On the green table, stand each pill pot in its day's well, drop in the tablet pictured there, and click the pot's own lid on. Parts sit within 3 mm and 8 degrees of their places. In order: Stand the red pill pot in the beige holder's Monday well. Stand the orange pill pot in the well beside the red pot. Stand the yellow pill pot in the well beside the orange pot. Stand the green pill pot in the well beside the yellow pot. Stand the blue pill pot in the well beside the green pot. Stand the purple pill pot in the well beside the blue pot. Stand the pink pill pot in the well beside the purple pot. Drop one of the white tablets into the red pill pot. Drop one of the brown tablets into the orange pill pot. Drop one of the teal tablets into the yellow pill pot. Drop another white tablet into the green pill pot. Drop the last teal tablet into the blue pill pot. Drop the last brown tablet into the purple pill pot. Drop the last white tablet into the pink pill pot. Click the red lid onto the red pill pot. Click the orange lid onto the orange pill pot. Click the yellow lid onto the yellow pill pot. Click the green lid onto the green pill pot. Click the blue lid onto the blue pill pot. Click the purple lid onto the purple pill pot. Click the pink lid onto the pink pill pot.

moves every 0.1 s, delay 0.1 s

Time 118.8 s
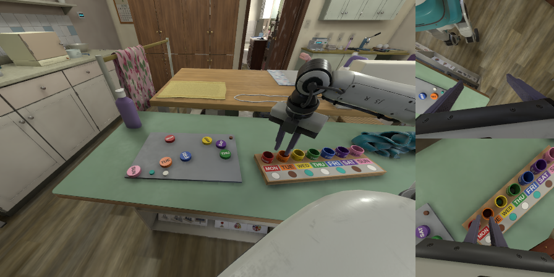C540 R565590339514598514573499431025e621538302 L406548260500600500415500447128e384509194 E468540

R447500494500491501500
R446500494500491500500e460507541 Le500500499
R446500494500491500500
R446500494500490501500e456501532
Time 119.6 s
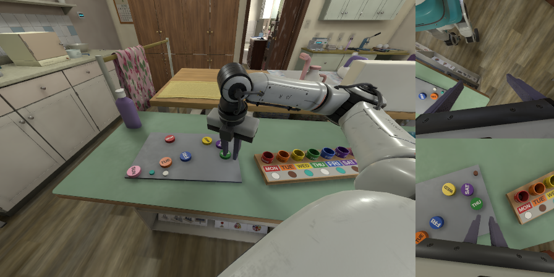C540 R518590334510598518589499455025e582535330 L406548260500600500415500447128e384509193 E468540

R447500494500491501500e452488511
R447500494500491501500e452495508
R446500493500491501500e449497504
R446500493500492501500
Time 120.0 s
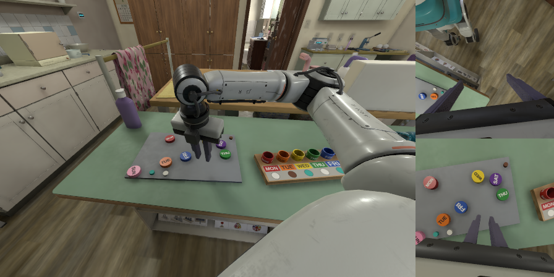C540 R494590331507598519595499468025e560532334 L406549260500600500415500447128e384509193 E468540

R447501494500492501500
R447501495500493501500
R448504495500494501500
R450508494500495501500
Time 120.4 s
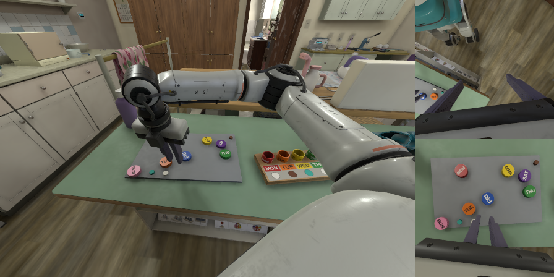C540 R471590328505598519598499478025e538531331 L406548260500600500415500447128e384509194 E468540

R459512495501496501500
R470515497
R483515499500499501500
R493512500
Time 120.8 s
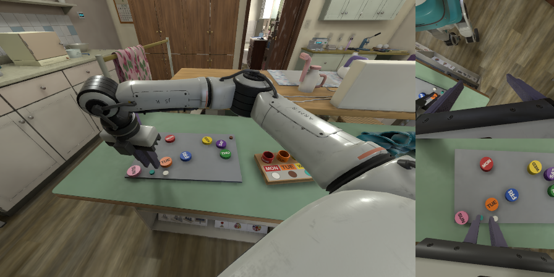C540 R455596326504598520599499483025e525534327 L406548260500600500415500447128e384509194 E468540

R498507500
hold
hold
hold
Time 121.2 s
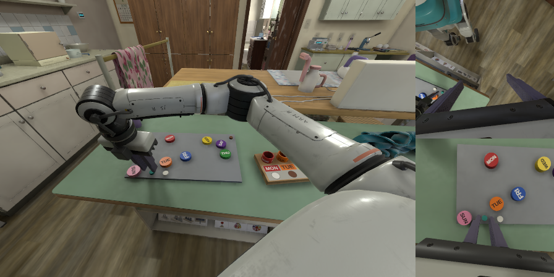C540 R454598326504598519599500483025e525535327 L406548260500600500415500447128e384509194 E468540

R500500500
R500504500
R500511500
R500514500
R500512500
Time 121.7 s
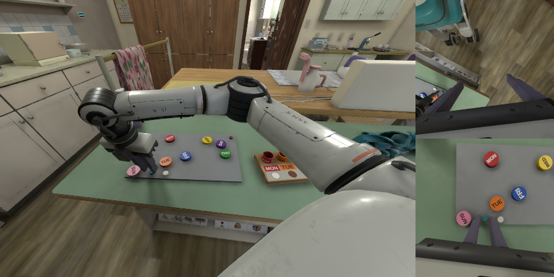C540 R454601326504598519599500483025e525537327 L406548260500600500415500447128e384509193 E468540

R500508500
hold
hold
R500500500500500500497
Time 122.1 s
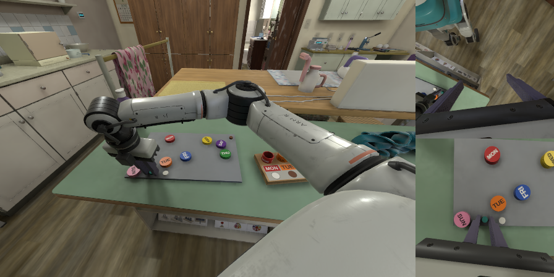C540 R454604326504598519599500483025e525538327 L406548260500600500415500447128e384509193 E468540

R500500500500500500496
hold
hold
R500500500500500500497
hold
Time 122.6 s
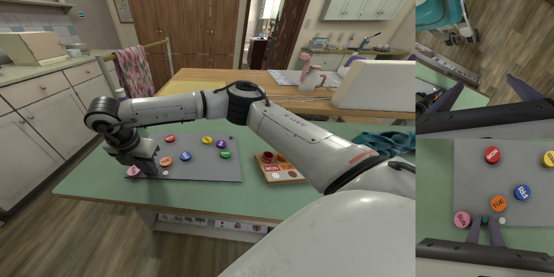C540 R454604326504598519599500483018e525538327 L406548260500600500415500447128e384509193 E468540

R500500500500500500497
hold
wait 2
R504487500
R510474501500500500496
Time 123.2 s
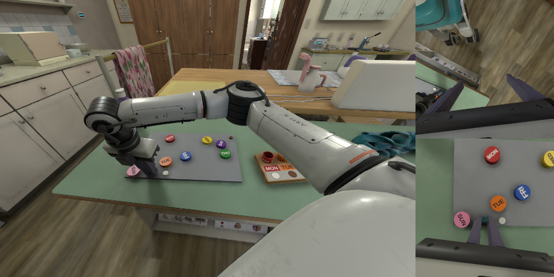C540 R454602326504598519599500483017e526537327 L406548260500600500415500447128e384509193 E468540

R525470503500502500509
R540474505500503500500
R549482506500504500500
R554490506499505499500
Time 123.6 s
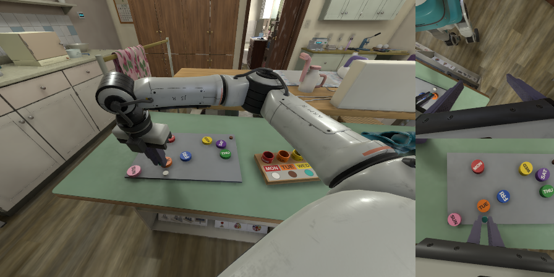C540 R469591328503598520598501480016e540532332 L406548260500600500415500447128e384509193 E468540

R556496506499506499500
R556499506500507499500
R556500506500508499500
R556501506499508499500
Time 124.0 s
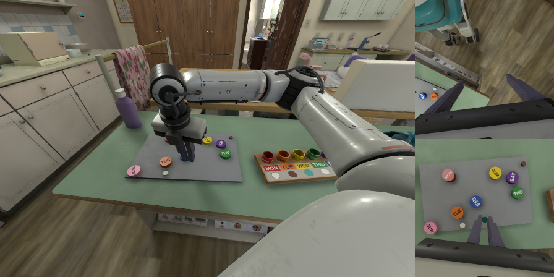C540 R494589331505598520595501470017e563532334 L406548260500600500415500447128e384509193 E468540

R556501506499508499500e554501492
R556501506499508499500e554500487
R556501506500509499500
R556500506500509499500
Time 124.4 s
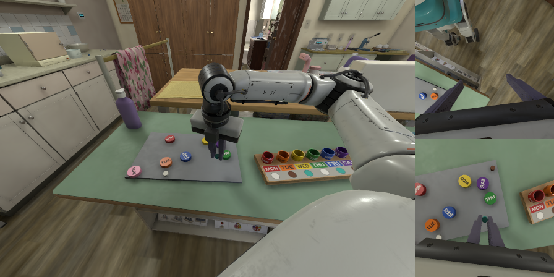C540 R518590333508598518591501458017e587533328 L406548260500600500415500447128e384509193 E468540

R555499507500509499500
R555500506500510499500
R555500506500510499500
R556500506500509499500
